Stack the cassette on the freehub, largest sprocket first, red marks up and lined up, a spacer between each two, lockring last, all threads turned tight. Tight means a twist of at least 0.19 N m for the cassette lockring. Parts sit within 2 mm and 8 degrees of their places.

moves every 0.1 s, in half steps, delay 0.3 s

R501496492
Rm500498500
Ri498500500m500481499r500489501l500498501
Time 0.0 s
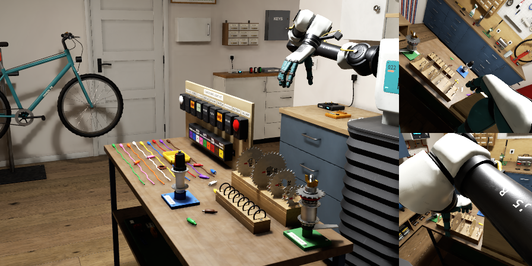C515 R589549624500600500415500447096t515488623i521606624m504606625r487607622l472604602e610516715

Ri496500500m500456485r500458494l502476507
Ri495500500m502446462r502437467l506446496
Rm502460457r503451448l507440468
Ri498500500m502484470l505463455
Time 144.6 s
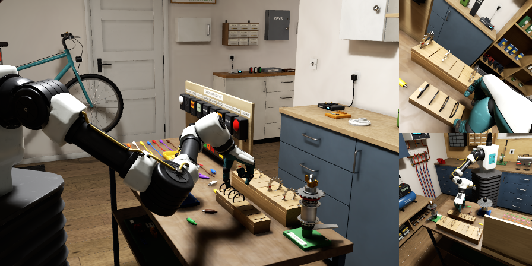C515 R530617553499600506591499541033t515514624i515580626m506544575r490540566l479539560e480585464

hold
hold
hold
R498496501
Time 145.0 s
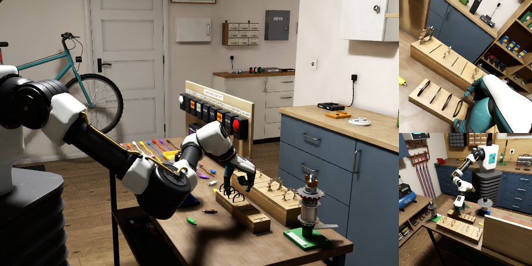C515 R530623553497600508592499540033t515514624i515580626m506544575r490540566l479539560e479587463

R500496503
hold
hold
R497496500
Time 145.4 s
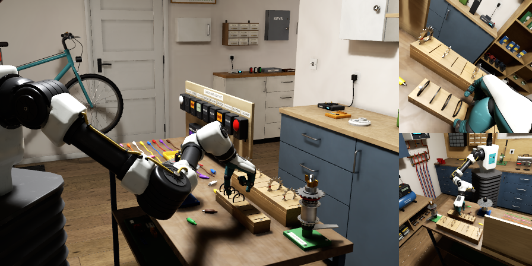C515 R530623553497600509592499540033t515514624i515580626m506544575r490540566l479539560e479587464

hold
R497498500
R496510501
R497524503
R497532503
R498528501
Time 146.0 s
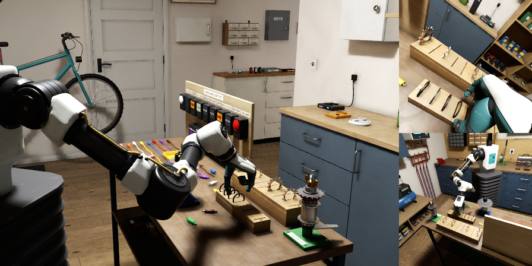C515 R530623553497600509592499540033t515514624i515580626m506544575r490540566l479539560e479587464

R497516500500500500500
hold
hold
Rt500505500i500495500
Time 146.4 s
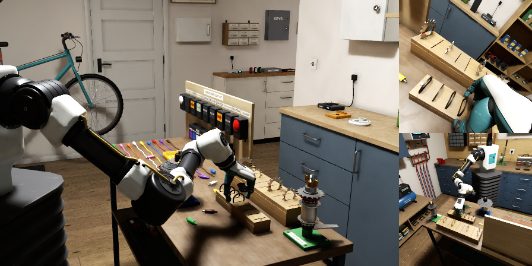C515 R530629553497600508592499540033t515514624i515580626m506544575r490540566l479539560e476592465

hold
Rt500505500i500495500
Rt500504500i500494500
Rt500504500
Rt500499500i500498500
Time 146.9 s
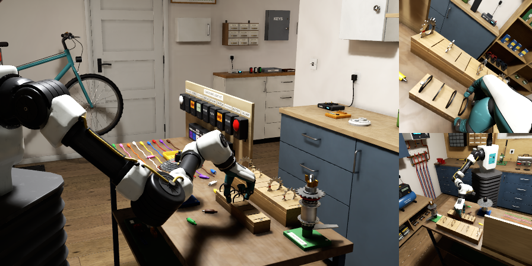C515 R530629553497600509592499540028t515517624i515576626m506544575r490540566l479539560e475592465

Rt500502499i500496499m500500498r500500499l500500499
Rm500500497r500500498l500500498
Rt500504499i500495499
Rt500504500m500500498r500500498l500500498
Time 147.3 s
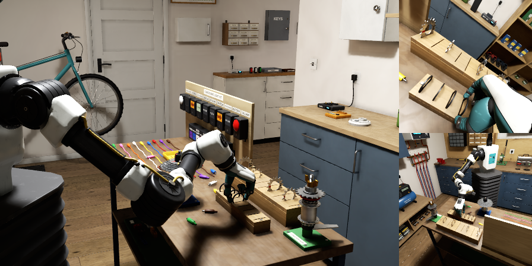C515 R530629553497600509592499540025t515519625i515574626m506544575r490540566l479539560e475592465

hold
hold
R497486500m500500499
R497472500
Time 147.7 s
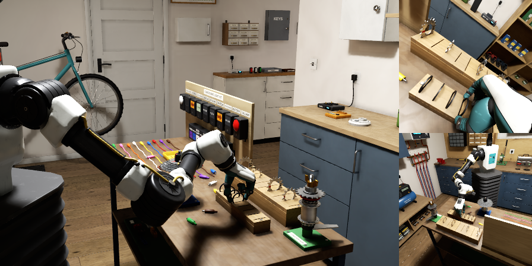C515 R530629553497600509592499540024t515519624i515573625m506544571r490540564l478539558e475592465

R498456501
R496448501
R485440504491498495500
R472440507480496491500
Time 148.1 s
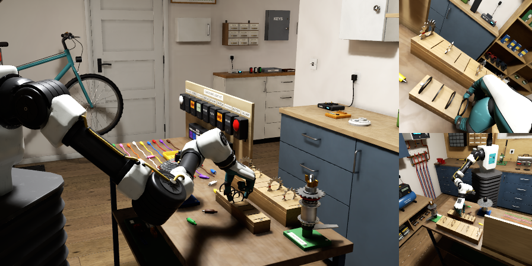C515 R530627553497600509592499540024t515519624i515573625m506544570r490540563l478539557e476591465

R463448515472496484500
R461460519467496481500
R457468520462500482500
R455472521461502483500
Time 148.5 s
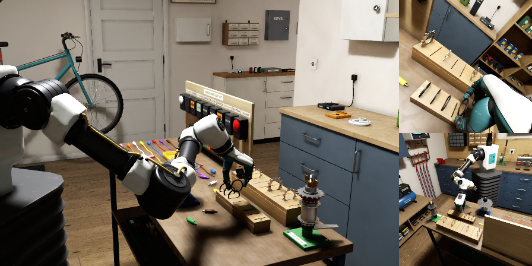C515 R529618553499600505592499540024t515519624i515573625m506544570r490540563l478539557e478589468

R452472523461504483500
R450472525459504484500
R450468525459504484500
R450468525459502484500
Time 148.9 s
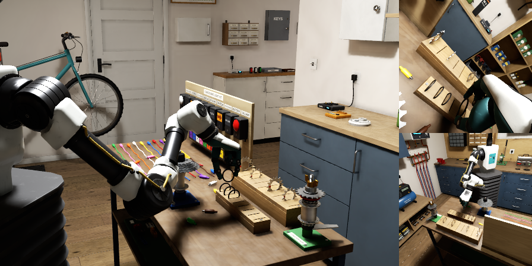C515 R521610556512597480591497542024t515519624i515573625m506544570r490540563l478539557e465602491

R453468525462500485500
R453466525462500482500
R453466525462500482500
R452468523462500482500
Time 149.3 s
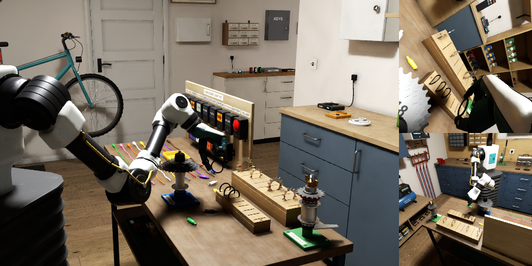C515 R512604560521586454592499540024t515519624i515573625m506544570r490540563l478539557e449604513

R452472523462502485500
R449474523462502485500
R449478523463502486500
R449480523463504486500
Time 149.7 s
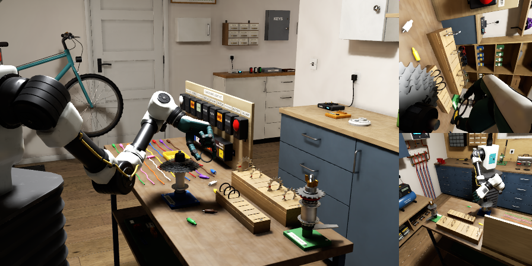C515 R504598565530569434592499540024t515519624i515573625m506544570r490540563l478539557e437602525

R449484523462504485500
R450486525462502485500
R454492526462500485500
R459498528463500483500
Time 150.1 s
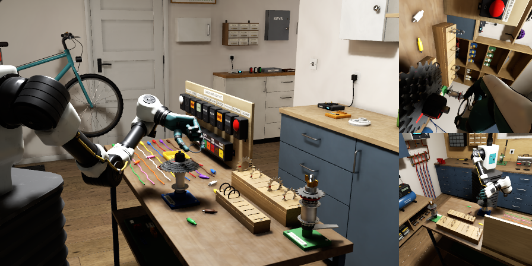C515 R495593568534549420592500539024t515519624i515573625m506544570r490540563l478539557e428599532

R466516522469498487500
R475532517477498490500
R486542508488498494500
R494540502
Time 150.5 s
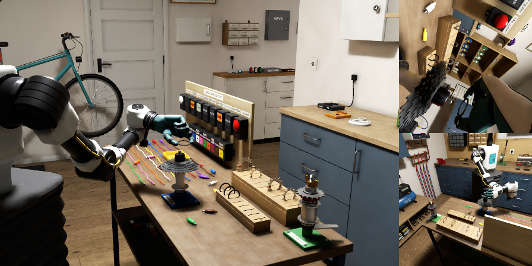C515 R486591574537519409593500538024t515519624i515573625m506544570r490540563l478539557e423596536

R497526497
hold
hold
hold
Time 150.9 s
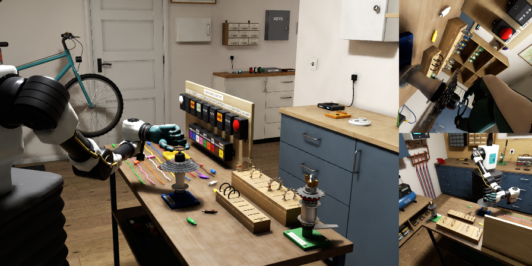C515 R483598577539507408592499539024t515519624i515573625m506544570r490540563l478539557e421596537

hold
R499502498
R500508497
R499512496
R497512497
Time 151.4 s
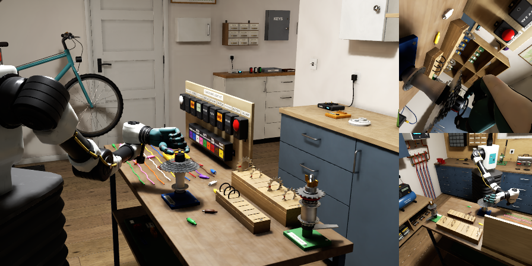C515 R483599577539508408592499539024t515519624i515573625m506544570r490540563l478539557e421596537

R497508497
hold
hold
R498496501
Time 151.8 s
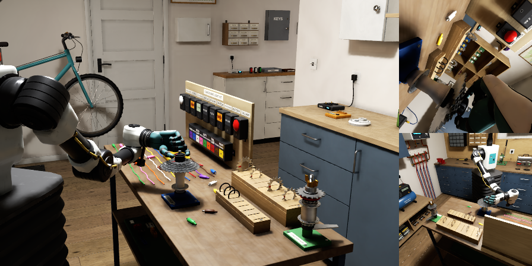C515 R483602576539508408592500539024t515519624i515573625m506544570r490540563l478539557e421597536

R497496500
R496496498
R496504498
R497510500
R499508498
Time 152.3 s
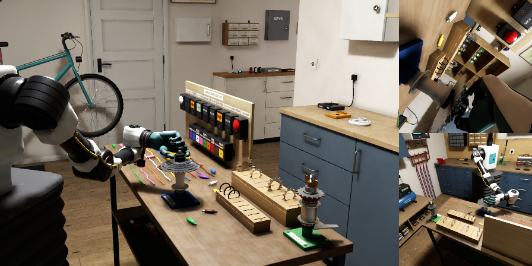C515 R483603576539508408592499539024t515519624i515573625m506544570r490540563l478539557e421597536

hold
hold
hold
hold
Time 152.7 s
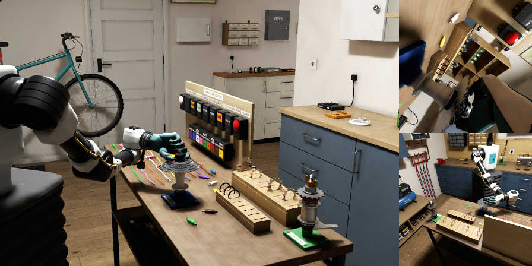C515 R483604576539508408592500539024t515519624i515573625m506544570r490540563l478539557e421597536

hold
R496496498
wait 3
Rt499502500i500498500
Rt500499500i500499500
Rt500498500i500502500
Rt500496500i500504500
Rt500496500i500505500
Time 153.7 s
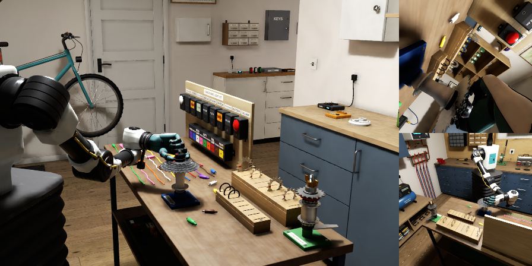C515 R483605576539508408592499539025t515519625i515573625m506544570r490540563l478539557e421597536

Ri500504500m500500501r500500501l500500501
Rm500500503r500500502l500500502
hold
R495488504i500501500m500500503r500500502
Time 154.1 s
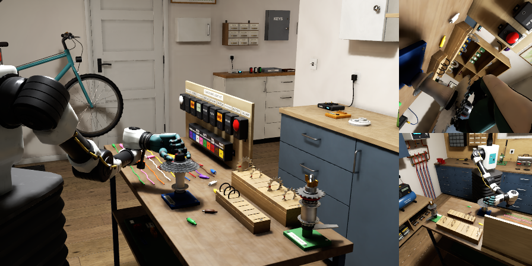C515 R483605576539508408592499539031t515515625i515578626m506544570r490540563l478539557e421597536

R492472512l501500501
R489456527504500502500t500489500i500512500
R490446542511500504500t500486500i500514500
R502450547519500508500
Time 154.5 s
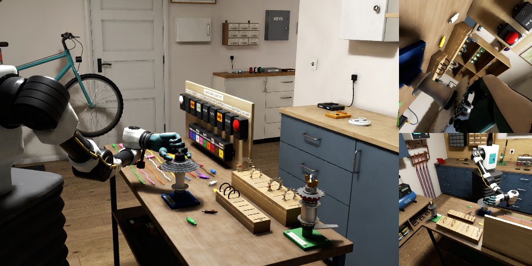C515 R483604577539508408592499539033t515514625i515579626m506544574r490540565l478539559e421597536

R519464539528500513500
R531480529534500516500
R538486521538502518500
R539490520538500518500
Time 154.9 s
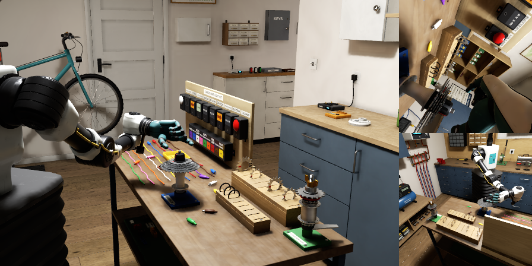C515 R482596584539515409592499539051t514501625i515592626m506544574r490540566l479539559e421588543

R539494520538500518500
R539498523537500517500
R540498521537500517500
R542500520537500517500
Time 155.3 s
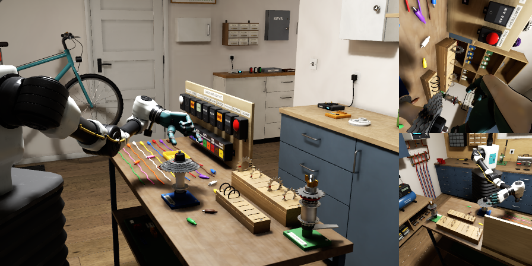C515 R490595590534544417592502539054t515500625i515593626m506544574r490540566l479539559e426581547

R544500516538500518500
R544502516537500517500
R545502515538500515500
R548502512538502515500
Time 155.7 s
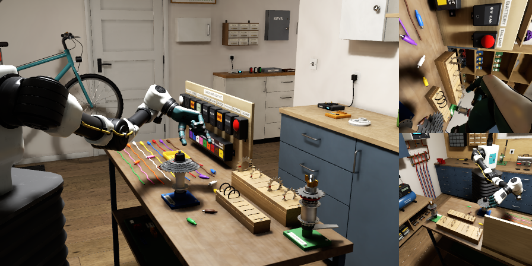C515 R499596595527567431592503539054t515500625i515593626m506544574r490540566l479539559e431577548

R549504509538502515500
R552504510538502515500
R550506508537502514500
R552506507538502513500
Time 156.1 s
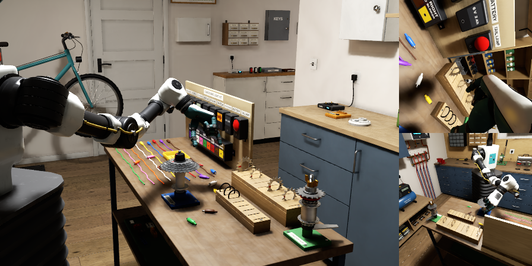C515 R508598599518585450592504539054t515500625i515593626m506544574r490540566l479539559e438575546

R550508508538500513500
R548510508538500513500
R546508509537500514500
R543508509538498515500
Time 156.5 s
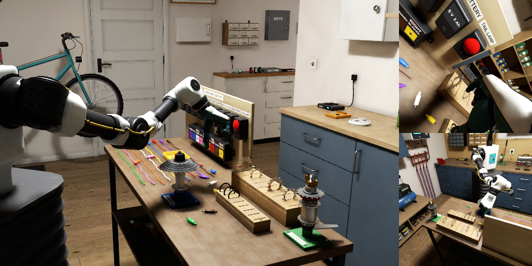C515 R519601602508596474592503539054t515500625i515593626m506544574r490540566l479539559e447575543

R540508511538498515500
R537510511538498515500
R536508510538500515500
R535508508538500513500i500501500
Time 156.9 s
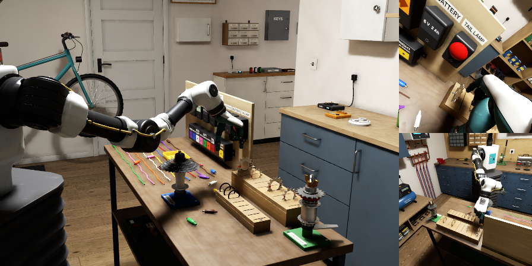C515 R528603605498600499592502540054t515500625i515593626m506544574r490540566l479539559e455576537

R533508506538500513500
R534514504537502514500
R536520500538504515500
R529532497530504512500
